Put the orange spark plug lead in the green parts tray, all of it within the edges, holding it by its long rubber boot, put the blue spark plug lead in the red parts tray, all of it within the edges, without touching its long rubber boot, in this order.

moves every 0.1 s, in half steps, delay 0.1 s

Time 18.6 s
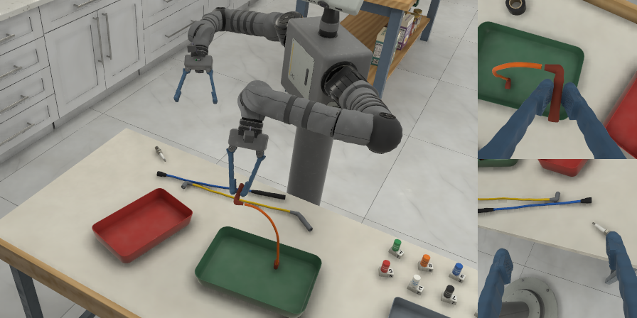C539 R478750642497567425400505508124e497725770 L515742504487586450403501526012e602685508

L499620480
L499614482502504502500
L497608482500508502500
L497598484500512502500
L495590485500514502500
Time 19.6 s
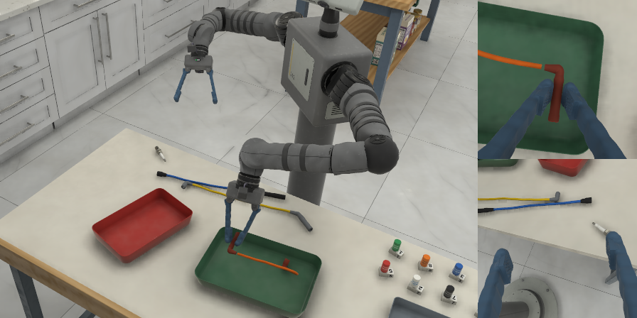C539 R478750642497567425400505508124e497725770 L513780497480586453408501539012e602699505

L492558491500508502500
L494556491
L493552493500502500500
L495536495
L498520498
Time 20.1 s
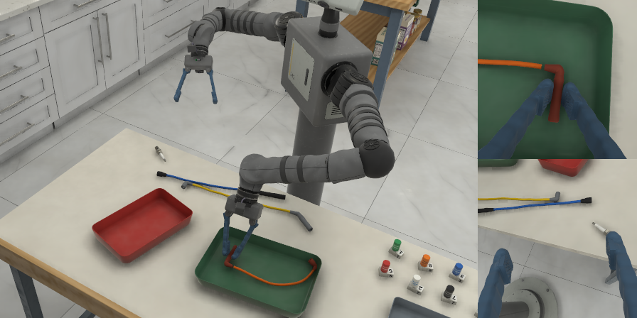C539 R478750642497567425400505508124e497725770 L512790496479586453409500542012e600702505

hold
L500502500
hold
hold
L500500500500498500520
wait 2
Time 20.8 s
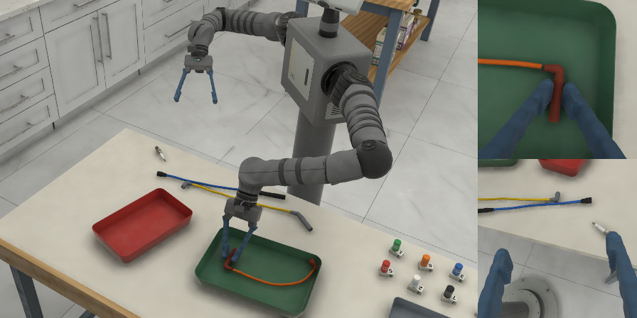C539 R478750642497567425400505508124e497725770 L512791496479586453409500541012e599702505

L500500500500500500500
hold
hold
L500488502
L503466504
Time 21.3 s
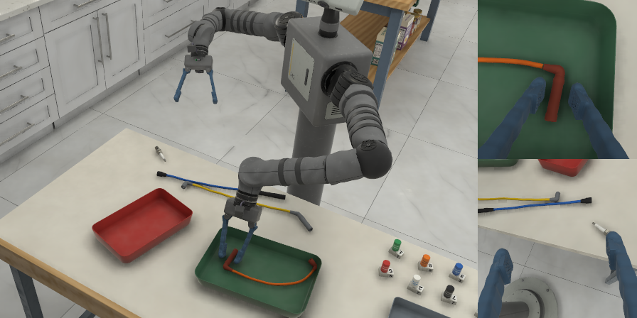C539 R478750642497567425400505508124e497725770 L512791496479586453409500541033e599702505

L502436510500502500500
L501412516500504500500
L493404530500512500500
L483412545500520500500
L478434550500526498500
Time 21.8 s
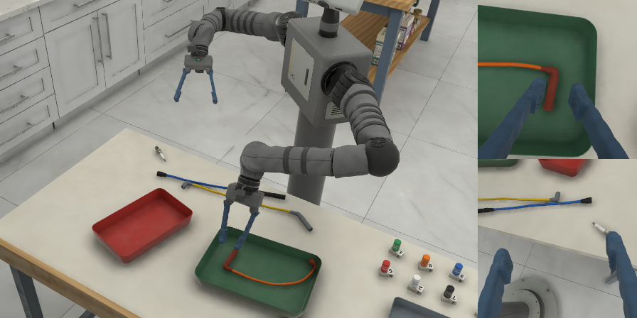C539 R478750642497567425400505508124e497725770 L511776500476586455411500547033e604700505

L477454546500524498500
L483474533500518500500
L489486518
hold
hold
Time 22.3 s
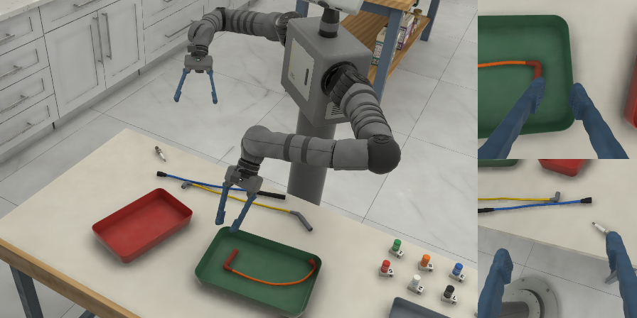C539 R478750642497567425400505508124e497725770 L508769506471586458417500556033e604698505

hold
L500500500
L499500504500502500500
L489502522500510500500
L479502544500520500500e484490501
L465502573500532500500e472486503
L456502592500542500500e464484502
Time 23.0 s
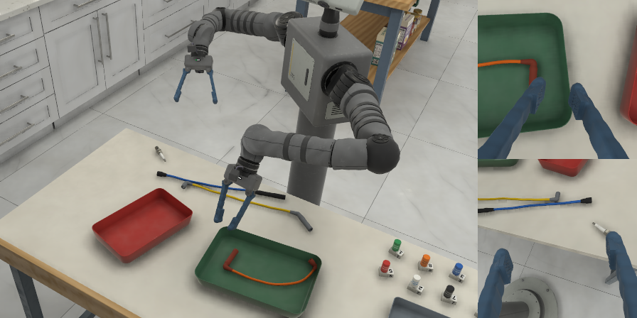C539 R478750642497567425400505508124e497725770 L505769512467586460423500564033e601697506

L450504605500548500500e456486503
L449506610500550502500e452488504
L448506614500552502500
L448504614500552502500
L448504614500552502500
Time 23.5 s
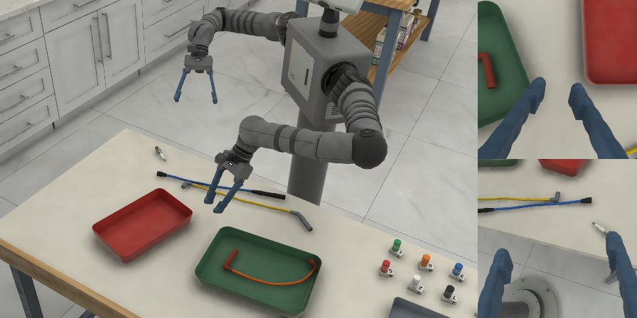C539 R478750642497567425400505508124e497725770 L494770534455585473449500586033e591694507

L448504614500552502500e441490512
L448504614502552502500e437490514
L448504616502552502500e436490517
L448504614500552502500e434492519
L450504614500552502500e431494521
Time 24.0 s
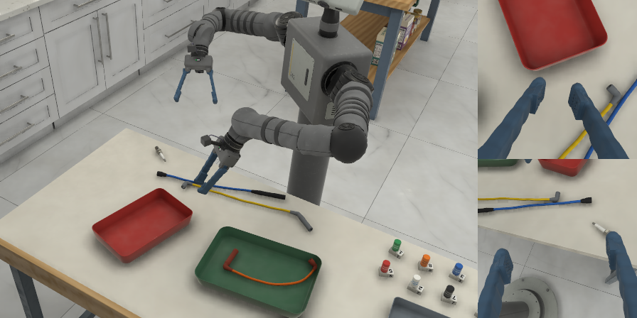C539 R478750642497567425400505508124e497725770 L484771557448585491482500598033e577692510

L448506614500552502500e429496526
L448510616501552504500e426498528
L446524614503548504500
L448540606502542502500
L457548582502530502500
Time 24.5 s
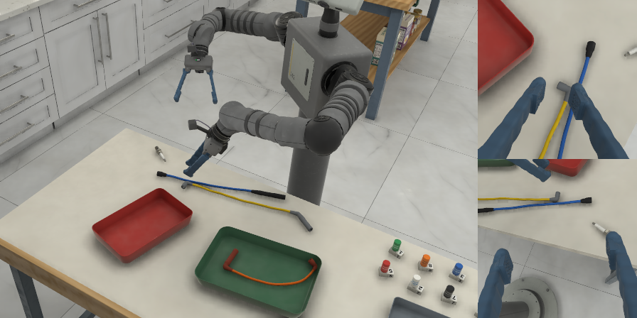C539 R478750642497567425400505508124e497725770 L474774577446584507514500599033e561692516

L469548556500518502500
L482534529
L492520513
hold
hold
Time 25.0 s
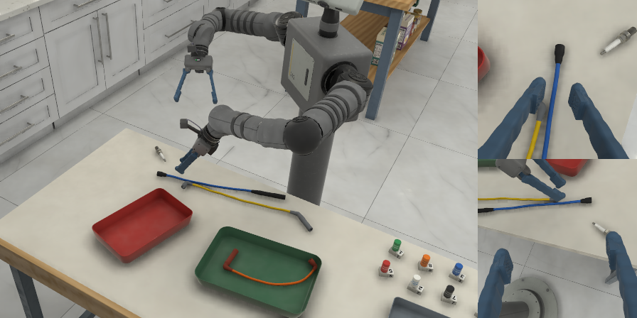C539 R478750642497567425400505508124e497725770 L469781587447584513524500597033e554696520

hold
hold
L488520502
L478540504e478520512
L470556505e470528517
L472558505500502500500
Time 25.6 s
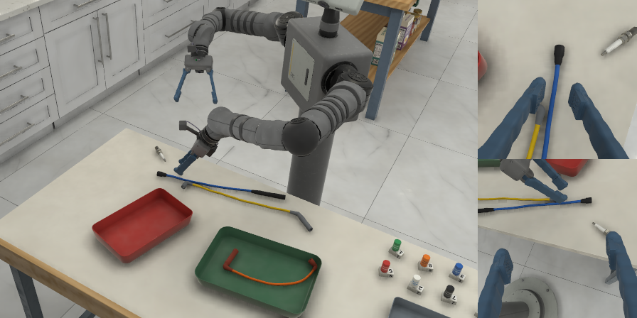C539 R478750642497567425400505508124e497725770 L467785587447584513524500597033e551699521

L477550506
L483540505
L488526504
hold
hold
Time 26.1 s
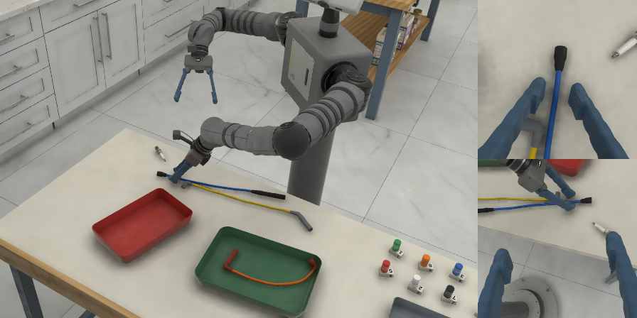C539 R478750642497567425400505508124e497725770 L463793588447584514525500597032e548704523

L498506498500498500490
L498506498500498500490
L498506498500500500490
L498506498500500500500
hold
L498504500500500500478
hold
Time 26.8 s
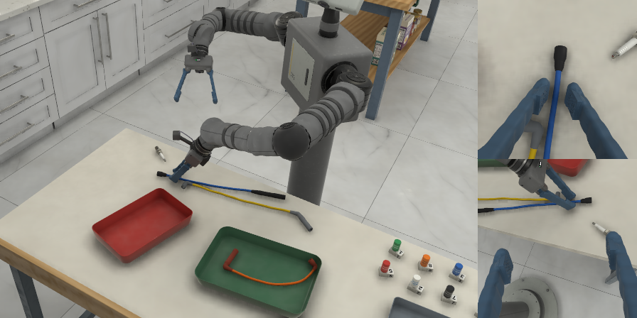C539 R478750642497567425400505508124e497725770 L463793588447584514525500597022e548704523

hold
hold
hold
hold
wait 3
L513466520500498500500
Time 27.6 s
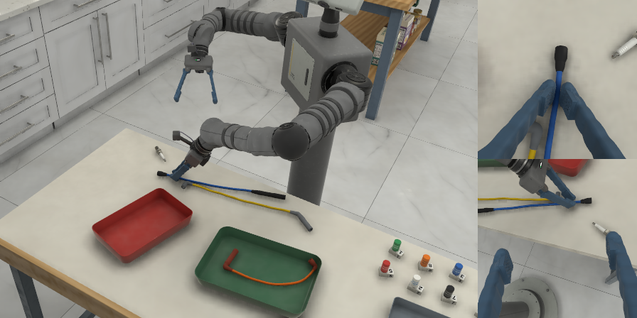C539 R478750642497567425400505508124e497725770 L463794588447584514525500597007e548704523

L531428542e501456504
L545392551500496500500e507432503
L552380544500494500500e512422500
L551374526500492500500e526418496
L553370512500492498500
